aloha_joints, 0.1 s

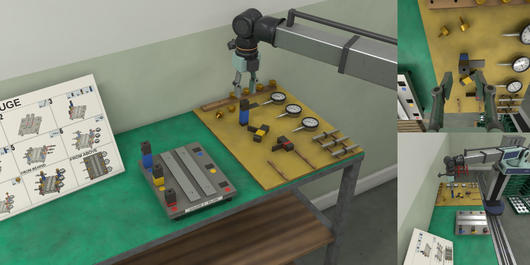R joints 63 93 176 176 0 -93 -153, 422 -722 143, 1 0 -100, -100 0 -1, 42. Torso joints 702. Base. Camera 1103 341 926, -35 -72 -60, -89 45 -3
[1.097, 1.618, 0.176, 0.176, 0.007, -1.618, -2.672, 0.44, 0.702, 0.000, 0.000, 0.000]

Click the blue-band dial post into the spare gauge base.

[1.097, 1.609, 0.176, 0.176, 0.003, -1.608, -2.673, 0.44, 0.702, 0.000, 0.000, 0.000]
